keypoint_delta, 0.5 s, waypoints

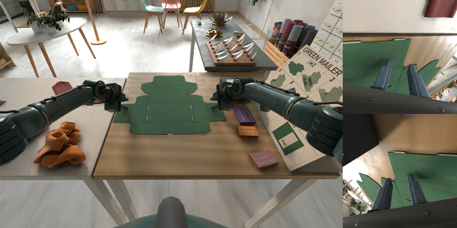R 195 499 608, -27 80 54, 2 56 -83, 30. L -213 498 601, 25 79 56, -2 -57 82, 30. Base. Head 0 43. Camera 528, 0 68 73, 100 0 0

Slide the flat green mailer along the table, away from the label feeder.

R501513468499498501501499501 L500513469500499501500499501 B500500500
